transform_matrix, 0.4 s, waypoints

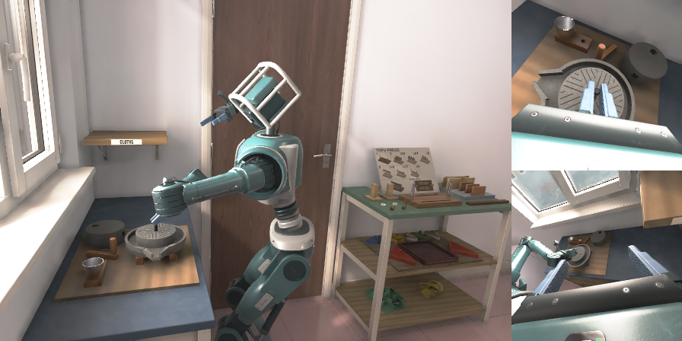R 314 -213 446, 65 61 -46, 61 -77 -16, 110. L 418 201 136, 64 36 -67, 50 -87 1, 11. Base. Camera -10 1323 624, 7 -97 -24, -100 -8 4
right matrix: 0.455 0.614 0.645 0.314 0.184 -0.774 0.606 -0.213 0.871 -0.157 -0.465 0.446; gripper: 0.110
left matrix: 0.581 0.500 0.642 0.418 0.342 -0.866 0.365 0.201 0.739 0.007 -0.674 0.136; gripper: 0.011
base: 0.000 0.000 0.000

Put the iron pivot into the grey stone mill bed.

right matrix: 0.454 0.614 0.646 0.314 0.184 -0.774 0.606 -0.213 0.871 -0.156 -0.465 0.446
left matrix: 0.584 0.500 0.640 0.417 0.342 -0.866 0.364 0.202 0.737 0.006 -0.676 0.118; gripper: 0.000
